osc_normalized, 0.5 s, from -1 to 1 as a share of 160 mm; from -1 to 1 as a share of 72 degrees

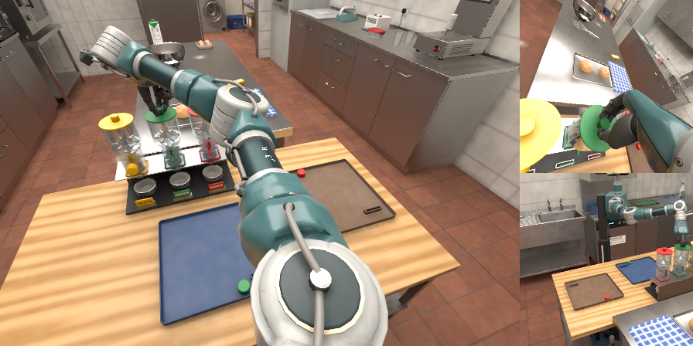R 585 -624 326, 1 -2 -100, 12 -99 2, 15, tips 15 31 124, 23 61 126, 6 61 125, -10 42 56, -22 42 51. Base. Head -71 42. Camera 81 -86 677, 24 -70 -67, -95 -32 0

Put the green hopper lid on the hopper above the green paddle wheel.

[-0.007, 0.000, 0.001, 0.000, 0.000, 0.000, 0.53, -0.012, -0.124, 0.033, 0.006, 0.099, 0.026, 0.000, 0.063, 0.016, 0.000, 0.000, 0.000, 0.000, 0.000, 0.000, 0.000, 0.000, 0.000, 0.000, 0.000]
